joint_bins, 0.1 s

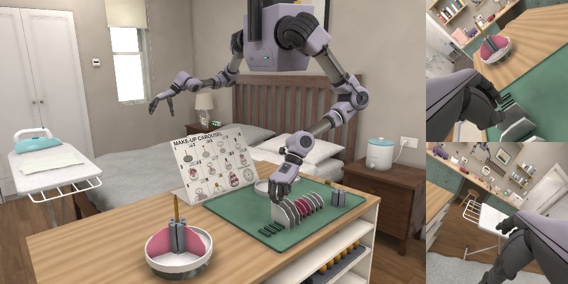R joints -23 54 126 19 -51 44, 438 -412 345, 19 2 -98, 98 -7 19, 96, tips 15 -12 123, 26 105 124, 5 106 125, -16 106 122, -40 102 103. L joints -46 10 112 -13 -33 33, 207 337 116, 0 0 -100, -97 -25 0, 12, tips 15 -34 124, 22 -61 126, 5 -60 125, -11 -40 66, -27 -38 60. Torso joints 679. Base. Camera 787 1144 603, -37 -89 -26, -92 39 -4

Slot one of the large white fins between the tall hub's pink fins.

128 128 128 128 128 128 255 128 128 128 128 128 128 128 128 128 128 128 128 128 128 128 131 127 122 127 132 128 31 128 128 128 128 128 128 128 128 128 128 128 128 128 128 128 128 128 128 128
